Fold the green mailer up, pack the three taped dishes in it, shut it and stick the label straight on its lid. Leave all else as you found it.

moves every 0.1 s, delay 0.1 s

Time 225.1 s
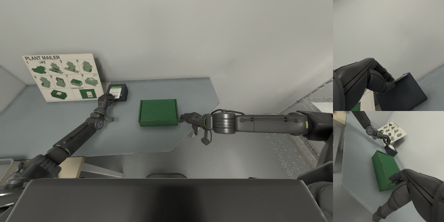C556 R527621314495600505428493569081t513489603i518589604m503590605r489590602l477585587e617557280 L412633374522551583502585447000t513467604i517458605m503455605r489455602l477459592e394596261 E500556

L501477483i500512495r500501500
L501474478l500501500
L501473476t501493498i499508497m501502499
L502472474t501491497
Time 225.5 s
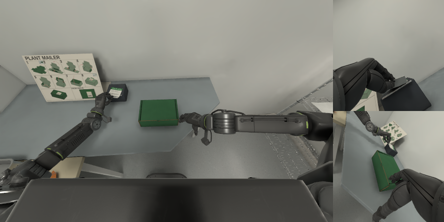C556 R527621314495600505428493569081t513489603i518589604m503590605r489590602l477585587e617557280 L412626369521552583502584446000t513467604i522461605m503455605r489456601l477461592e389594253 E500556

L503470474t502489496m500503498
L503466475t503488496i498508497m500504498e487487473
L509466478t503487495e492492475
L520469481t504487495e501503478
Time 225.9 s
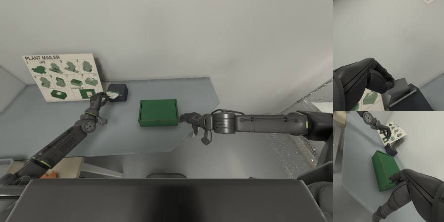C556 R527621314495600505428493569081t513489603i518589604m503590605r489590602l477585587e617557280 L413618362521552583502584446000t511467604i518460605m503456605r489456602l477461592e386591246 E500556

L535477484r500501500e515520480
L550486486i498509496e526530485
L561492487e527529494
L568495488501501500500e522523503
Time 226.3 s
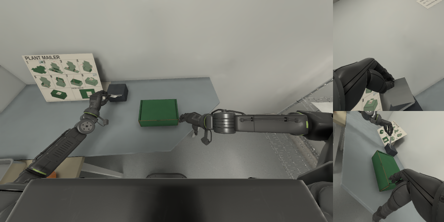C556 R527620314495600505428493569081t513489603i518589604m503590605r489590602l477585587e617557280 L422610357522552583503584446000t512466604i517459605m504455605r489457602l477461592e389595239 E500556

L570497488
L571498489
L571498489
L571498488
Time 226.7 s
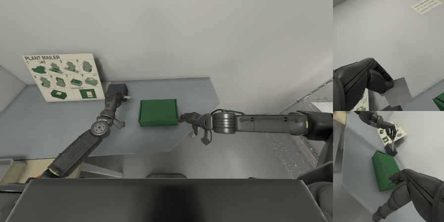C556 R527620314495600505428493569081t513489603i518589604m503590605r489590602l477585587e617557280 L443609354522551583503585447000t511466604i515459605m504456605r489457602l477461592e396602241 E500556

L571498488e539527511
L570498488e545528510
L570498488e548527509
L568499488e548524510
